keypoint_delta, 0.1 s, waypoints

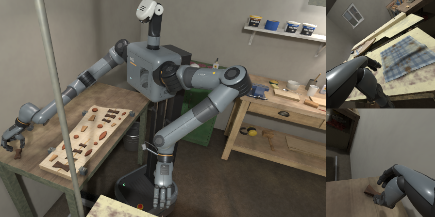R -684 825 783, 1 100 0, -89 1 -45, 30, tips 17 24 123, 26 69 124, 6 70 124, -13 40 67. L 58 741 516, 0 100 0, -4 0 100, 96, tips 17 13 122, 29 -106 123, 6 -107 125, -18 -107 121. Base. Camera 1725, 6 54 84, 99 -11 0

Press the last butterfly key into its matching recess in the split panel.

R496516500494501496501500502t500501500i500500500m500499500r500500499 L502500500500499500498499500
